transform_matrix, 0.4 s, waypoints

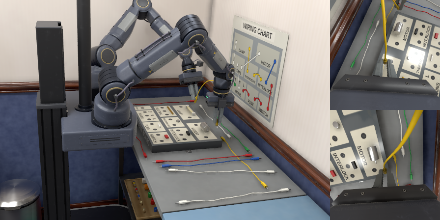R 519 -129 108, 0 4 -100, 99 -13 0, 10. L 496 99 130, 13 -47 -87, -96 -27 0, 11. Base. Camera -129 -1534 750, 26 89 -37, 96 -26 6
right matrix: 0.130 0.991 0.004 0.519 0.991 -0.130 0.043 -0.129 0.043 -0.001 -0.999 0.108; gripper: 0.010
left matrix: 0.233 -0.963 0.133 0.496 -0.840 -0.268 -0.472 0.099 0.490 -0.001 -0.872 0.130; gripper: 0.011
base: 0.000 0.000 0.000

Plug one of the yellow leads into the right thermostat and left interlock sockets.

right matrix: 0.130 0.991 0.003 0.519 0.991 -0.130 0.040 -0.128 0.040 -0.003 -0.999 0.108; gripper: 0.000
left matrix: 0.233 -0.964 0.131 0.496 -0.840 -0.267 -0.473 0.100 0.490 0.000 -0.872 0.130; gripper: 0.000
base: -0.019 -0.013 0.005
